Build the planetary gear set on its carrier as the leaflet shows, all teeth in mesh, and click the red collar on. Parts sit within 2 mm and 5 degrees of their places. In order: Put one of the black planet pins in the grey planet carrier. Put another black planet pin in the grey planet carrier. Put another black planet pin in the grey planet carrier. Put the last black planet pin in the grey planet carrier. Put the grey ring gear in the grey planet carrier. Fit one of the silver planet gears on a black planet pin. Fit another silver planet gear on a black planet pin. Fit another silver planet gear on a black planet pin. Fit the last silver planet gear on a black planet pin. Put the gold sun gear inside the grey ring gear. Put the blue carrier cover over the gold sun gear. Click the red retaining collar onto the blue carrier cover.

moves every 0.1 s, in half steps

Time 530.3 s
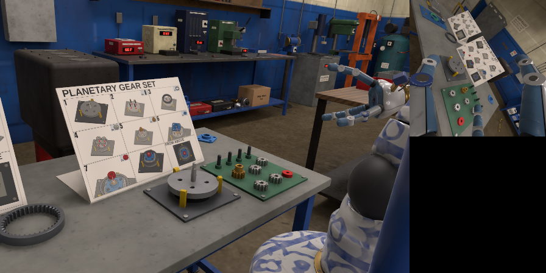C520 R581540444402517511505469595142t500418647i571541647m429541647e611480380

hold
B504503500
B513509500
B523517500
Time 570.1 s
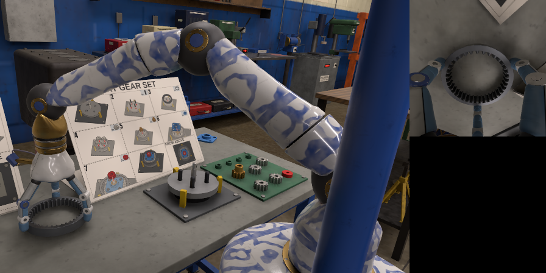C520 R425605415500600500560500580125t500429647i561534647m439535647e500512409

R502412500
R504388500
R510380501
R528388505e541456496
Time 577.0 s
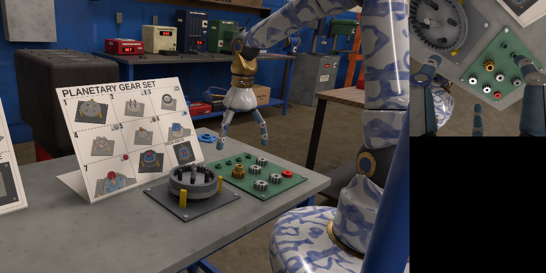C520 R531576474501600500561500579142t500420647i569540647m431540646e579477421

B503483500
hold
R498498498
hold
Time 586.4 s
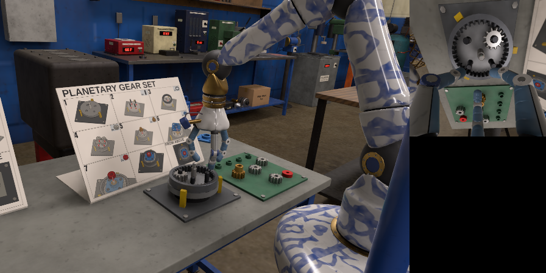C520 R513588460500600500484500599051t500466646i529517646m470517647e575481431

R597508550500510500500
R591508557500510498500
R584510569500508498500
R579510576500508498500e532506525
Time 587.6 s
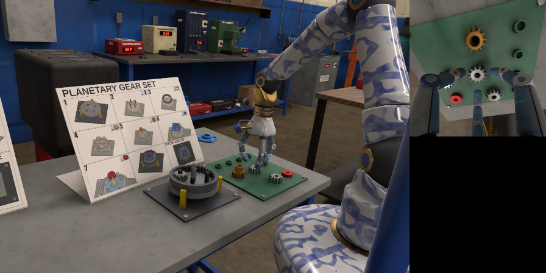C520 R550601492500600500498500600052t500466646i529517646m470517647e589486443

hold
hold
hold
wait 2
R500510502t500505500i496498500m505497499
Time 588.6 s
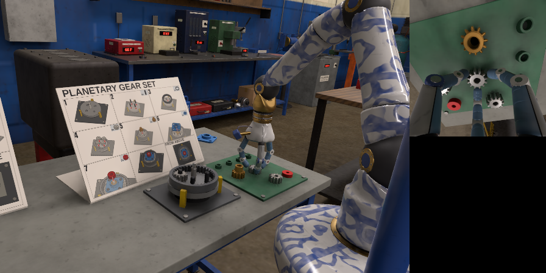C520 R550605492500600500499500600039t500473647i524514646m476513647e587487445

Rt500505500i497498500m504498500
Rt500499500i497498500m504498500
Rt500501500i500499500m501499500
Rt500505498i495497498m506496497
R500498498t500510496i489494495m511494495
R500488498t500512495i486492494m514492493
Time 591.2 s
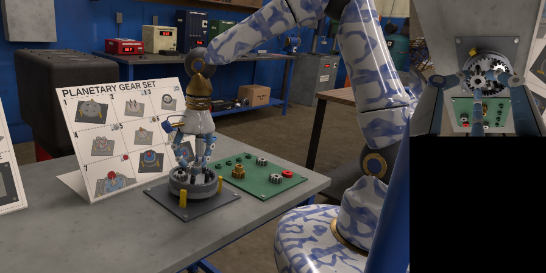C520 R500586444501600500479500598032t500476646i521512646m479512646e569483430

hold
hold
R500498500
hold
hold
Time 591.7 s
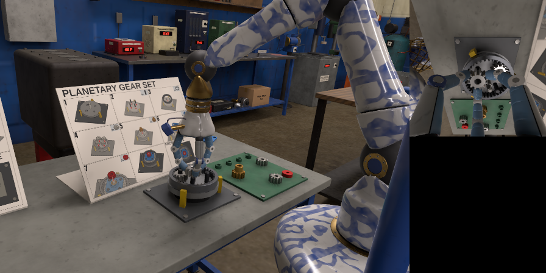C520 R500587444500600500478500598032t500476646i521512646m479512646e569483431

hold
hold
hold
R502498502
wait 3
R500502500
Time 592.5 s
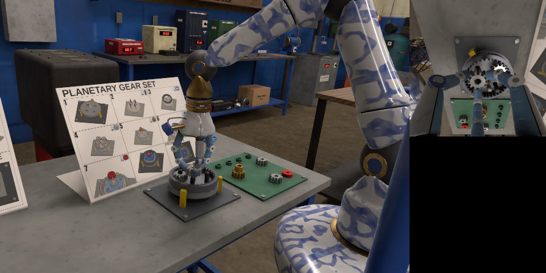C520 R500587444500600500478500598032t500476646i521512646m479512646e569483431

R500506498500500502500
R500512498
R502512500
R502512500
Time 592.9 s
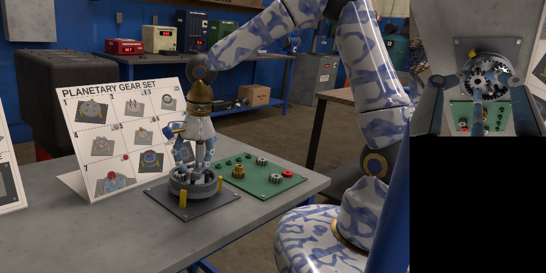C520 R501590444499600500478500598032t500476646i521512646m479512646e569483431

R500512500
R500512500
R500510500
R500508500
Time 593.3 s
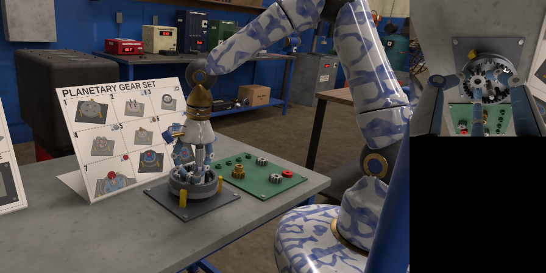C520 R501592444499600500478500598032t500476646i521512646m479512646e568484432

R500506500
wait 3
Rt500505498i494496497m506496497
Rt500501500i499500500m501500500
R502496500t500499500i501500500m499500500
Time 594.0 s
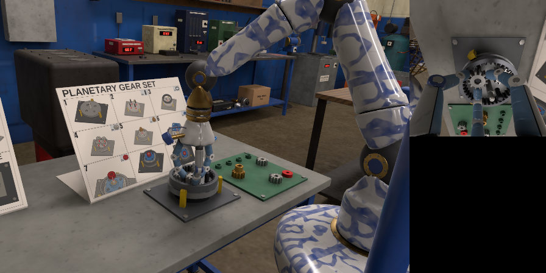C520 R501593444499600500478500598034t500475647i522513646m478513647e567485432

R502492500t500499500i501501500m499501500
R500484500t500498500i502501500m498501500
R502472500t500498500m498501500
R520456504t500493500i506503500m494503500
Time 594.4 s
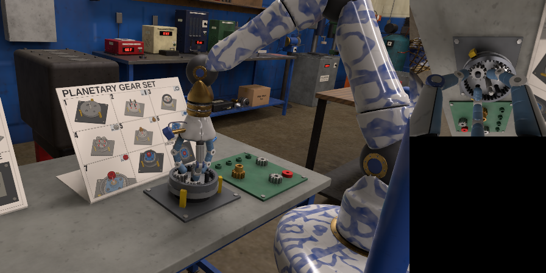C520 R501589444499600500478500598039t500472647i524514646m476514647e569483431

R543446508500498500500t500493500
R575464516500496500500m496503500
R597494520500494498500
R608516525i501501500m499501500
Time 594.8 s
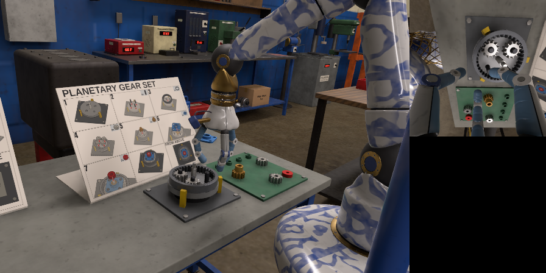C520 R517584447499600500475500597051t500466647i529516646m471517647e579477422

R608524529500496498500
R603528536500496498500
R598528546500494498500
R595530556
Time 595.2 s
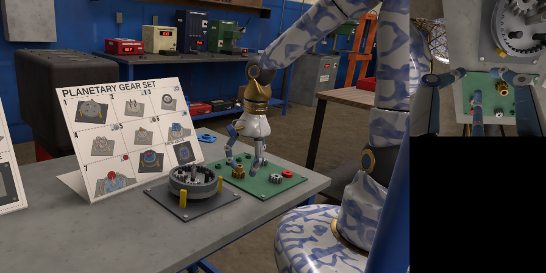C520 R539589455499600500472500596052t500466647i529517646m471517647e586474416

R588528563500496498500
R583528571500496498500e526508541
R579528576
R571530573502498498500
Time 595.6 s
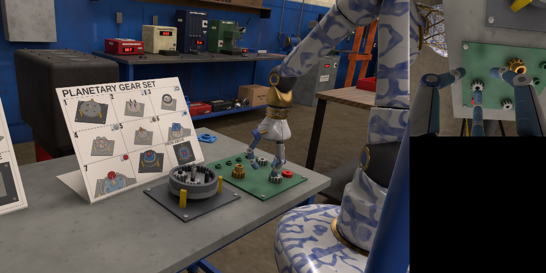C520 R554595468499600499470501595052t500466647i529517646m471517647e591476423

R560530564502496498500
R542526544
R523520526
R511512511
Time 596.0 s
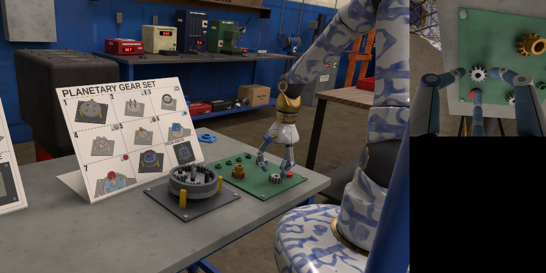C520 R564601478500600499468501595052t500466647i529517646m471517647e595479431

hold
hold
hold
hold
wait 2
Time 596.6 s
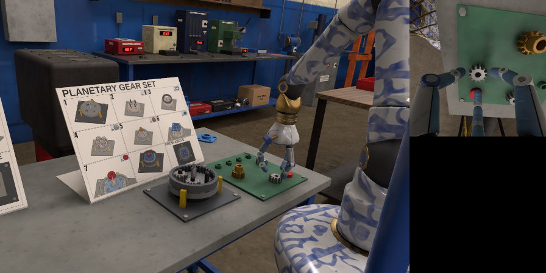C520 R564601478500600500468500595052t500466647i529517646m471517647e595479432

R498510500t500505500i496498500m504497500
R496522498
R496524498t500505500i496498500m504497500
R498518500t500505500i496498500m504498500
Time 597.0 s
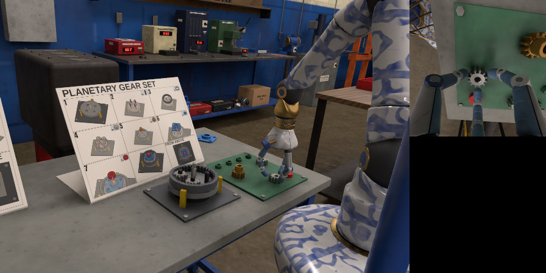C520 R563605478500600500468500595042t500472647i525515646m475514647e594480434

R500510500t500505500i496498500m504498500
Rt500505500i496498500m504498500
Rt500501500i496497500m504498500
Rt500503499i498498499m503498499
Rt500507497i493495497m508495496
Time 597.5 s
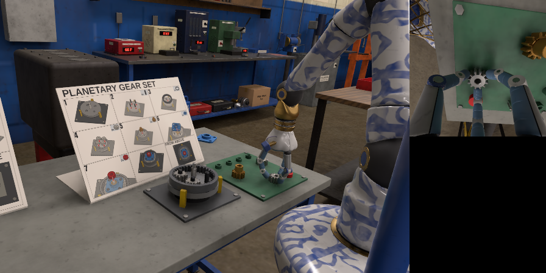C520 R563605478500600500468500595035t500475647i522513647m478513647e594481435

R498498500t500511496i488493495m513493494
R496490500500498500500t500512495i487492494m513492494
R490478497500496500500i487493494
R467468491500490500500
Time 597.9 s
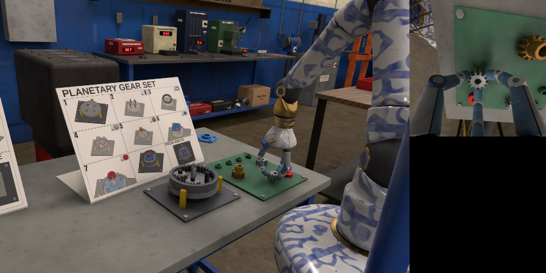C520 R562603477500600500466500594032t500477646i521513646m479512646e594480434

R439464484500486500500
R416464477500484500500
R406466474500486500500
R400468474500484502500
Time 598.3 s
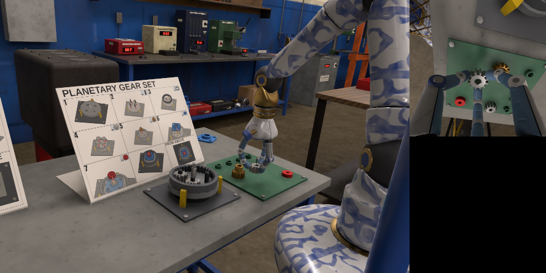C520 R544595473501600500456500590032t500477646i521513646m479512646e589479431

R398468474500482502500
R398470474498480500500e470512519
R396470471498478500500e468516523
R398472474500482502500e464518522
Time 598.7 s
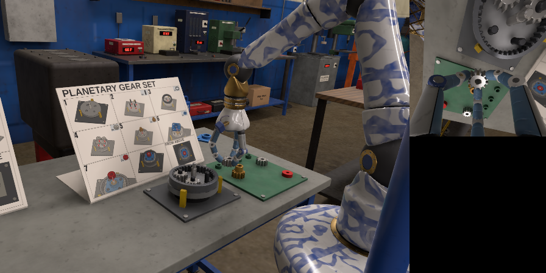C520 R523589468501600500444501583032t500477646i521513646m479512646e582481434

R398472474500484502500
R406480474500484502500
R418488478500484502500
R443500484500488502500
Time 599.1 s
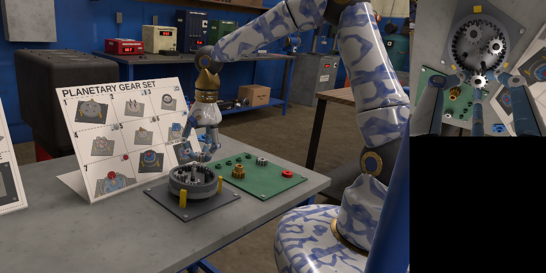C520 R504586463500600500435500576032t500477646i521513646m479512646e573486438

R469508493500490500500
R488508497
hold
hold
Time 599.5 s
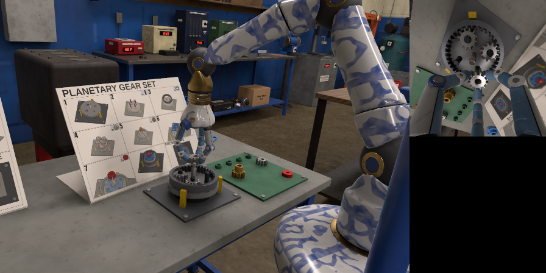C520 R501587462501600500433501574032t500477646i521513646m479512646e570488440

R500498500500500502500
R500498500
hold
hold
R500504498
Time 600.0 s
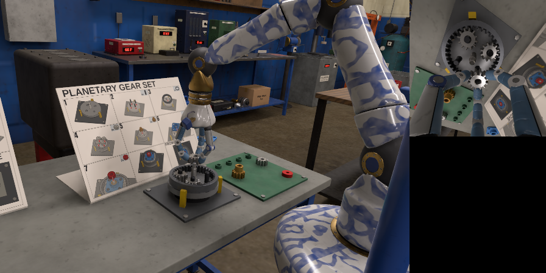C520 R501587462500600500432500574032t500477646i521513646m479512646e570487440

R500508496
R500512498
R500512500
R500514500
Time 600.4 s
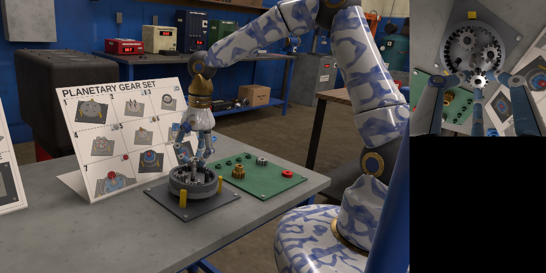C520 R501589462500600500433500574032t500477646i521513646m479512646e569488440

R500512498
R500512498
R500510500
R500508500
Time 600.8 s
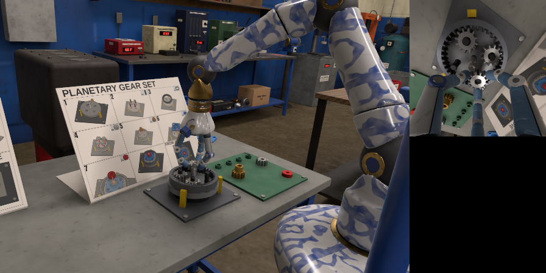C520 R501592462500600500432500574032t500477646i521513646m479512646e568489441

R500504500
R500502500
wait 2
Rt500507497i491494496m510494496
R500498500t500503499i497498499m503498499
R500496500t500499500i501500500m499500500
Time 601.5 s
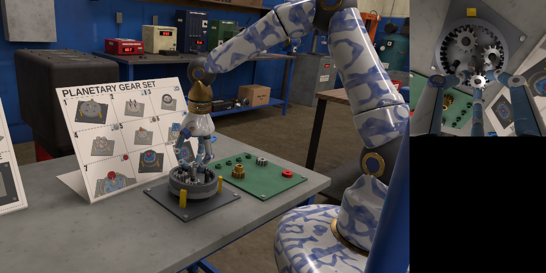C520 R501593462500600500432500574033t500476646i521513646m479512646e568489441

R500494500t500499500i501501500m499501500
R500484500t500499500i501501500m499501500
R504476502t500498500i502501500m498501500
R524476519500496500500t500494500i505503500m495503500
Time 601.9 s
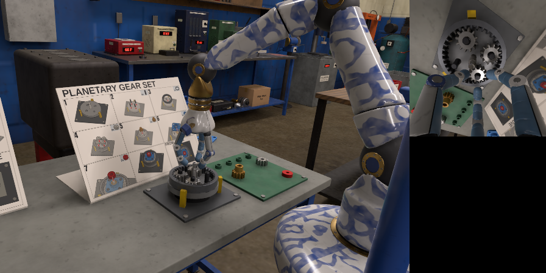C520 R501590462500600500433500574037t500474647i523514646m477513647e569488440

R546482539t500493500i506503500m494503500
R567494557500496500500t500494500
R578508566500496500500i503501500
R582516569500496500500m499501500e546500519
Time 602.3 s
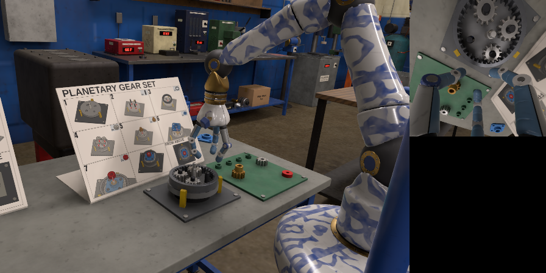C520 R514589472499600500430500572051t500466647i528517646m471516647e577486441

R583516571502496500500e546504521
R583516571500494498500
R582516569500494498500
R580518568500494500500
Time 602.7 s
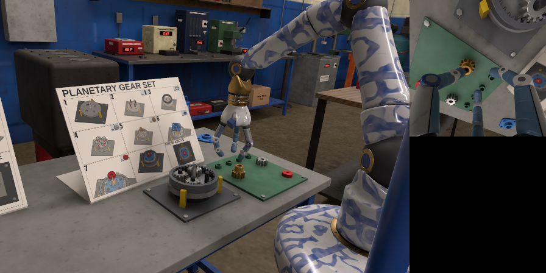C520 R531592486500600499427500569052t500466647i529517646m471517647e586487445

R582518569502496500500
R583518571502496498500
R580520568500496498500
R574520564500496500500
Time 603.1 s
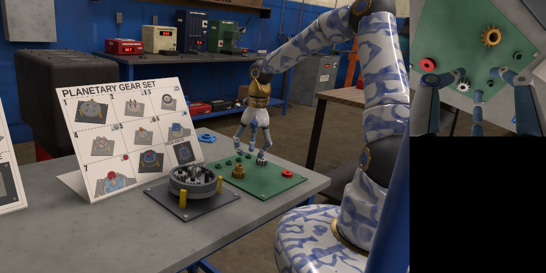C520 R548596501500600499425500566052t500466647i529517646m471517647e594490450

R565522553502496500500
R545520537
R526516521
R509508509
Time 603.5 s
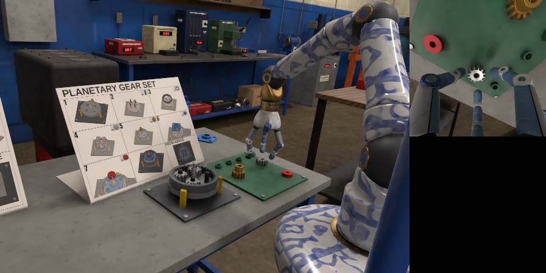C520 R558600509500600500424500565052t500466647i529517646m471517647e598494454

hold
R500500500
hold
R500500500500498500500
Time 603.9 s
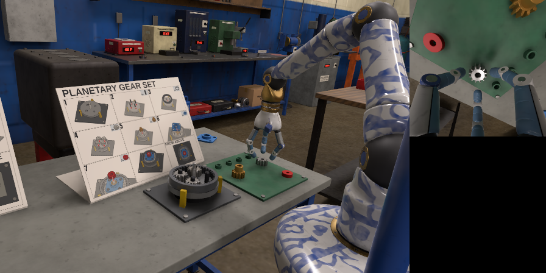C520 R558601509500600500424500565052t500466647i529517646m471517647e598494454

Re506504505
hold
hold
hold
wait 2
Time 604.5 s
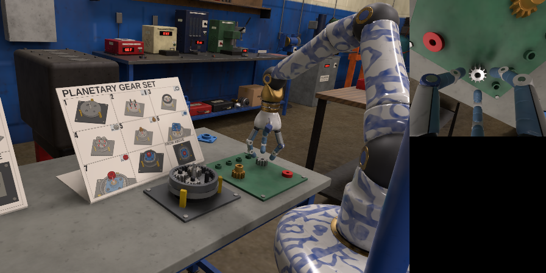C520 R558601509500600500423500564052t500466647i529517646m471517647e599494454

R500510498t500505500i496498500m504497500
R498522496
R498524498t500505500i496498500m504497500
R498518500t500505500i496498500m505498500
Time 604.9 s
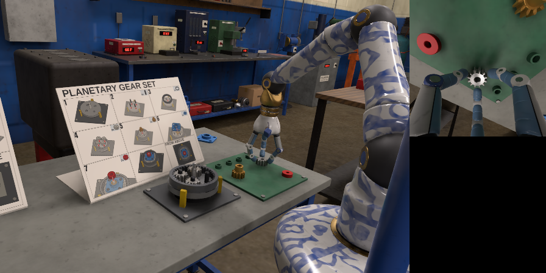C520 R558605509500600500423500564042t500472647i525515646m475514647e599495456

R500512500t500505500i496498500m505498500
Rt500505500i496498500m505498500
R500500500500502500500t500499500i496497500m502499500
Rt500501499i499499499m502499499
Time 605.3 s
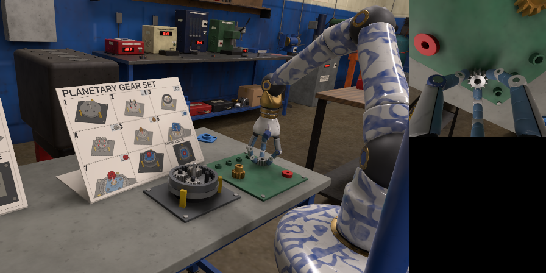C520 R558606509500600500424500565036t500474647i522513647m478513647e598496456

Rt500506498i494496498m507495497
R500498500t500511496i489494495m512493494
R500488498500498500500t500512495i486493494m515491493
R497474494500496500500t500511496i487493494
R482462478500492500500t500509497i490494495m511493495
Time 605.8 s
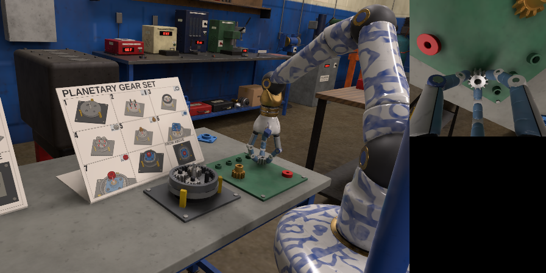C520 R558603508500600500423500564032t500476646i521512646m479512646e599495455

R464454458500488500500t500507498i492495497m509494497
R446456436500486500500t500508497i491494496m511493496
R437464423500486500500t500510496i489494495m512493494
R432472419498486500500t500511496i488493495m514492494
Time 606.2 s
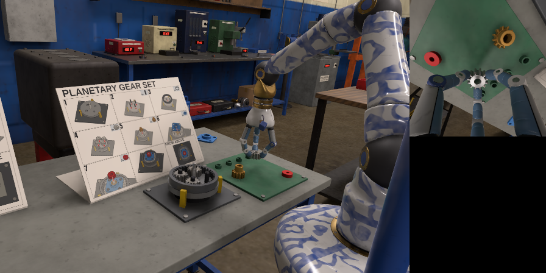C520 R548595497500600501418500557032t500476646i521512646m479512647e595488447

R430474419498486500500e475480469
R428476416498484500500m513492494e477482472
R430478417500484500500i487493494e475484473
R432478417500482500500
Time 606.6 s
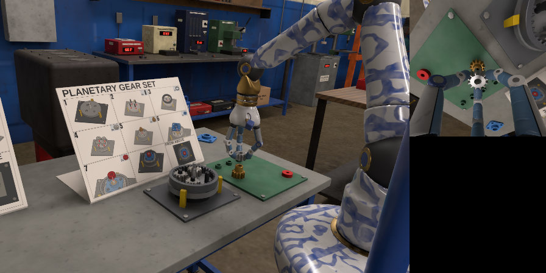C520 R533590480500600501412500547032t500476646i521512646m480512646e589484440

R432478419498482500500
R430480417498486500500
R432482419498488502500
R437488423498488502500
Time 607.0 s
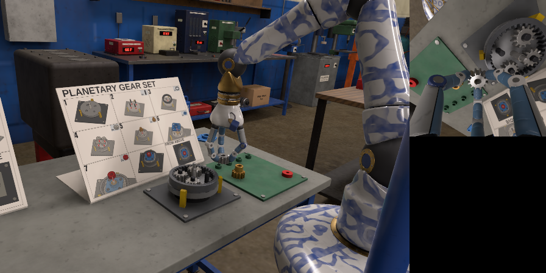C520 R519586463500600500407500537032t500476646i521512646m479512646e583482435

R444494434498488500500
R460504456500490500500
R479510474500492502500
R493508489
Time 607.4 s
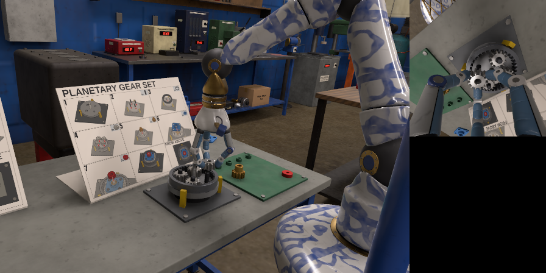C520 R510587453500600500405500531032t500476646i521512646m479512646e577482435

hold
hold
hold
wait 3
R500504500
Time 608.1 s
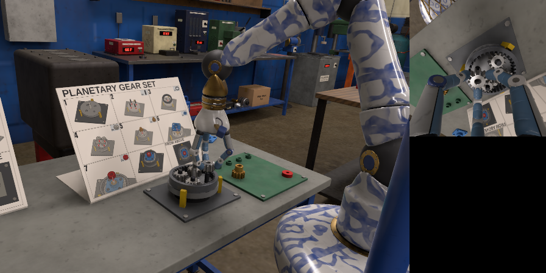C520 R510587452500600500405500530032t500476646i521512646m479512646e577483435

R500510500500500498500
R500514500m512491494
R500514500
R502514500
